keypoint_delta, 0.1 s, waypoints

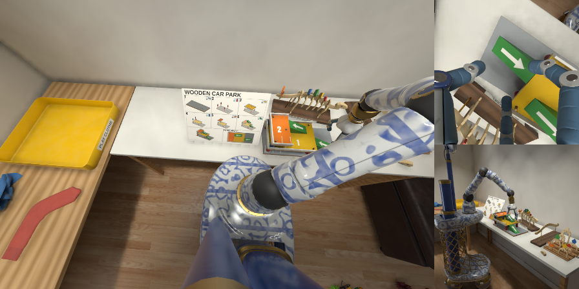R 585 629 323, 23 97 -2, -97 23 7, 68, tips 0 -42 146, 37 21 146, -37 21 147. Base. Camera 785, 0 92 40, 100 0 0

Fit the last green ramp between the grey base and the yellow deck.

done
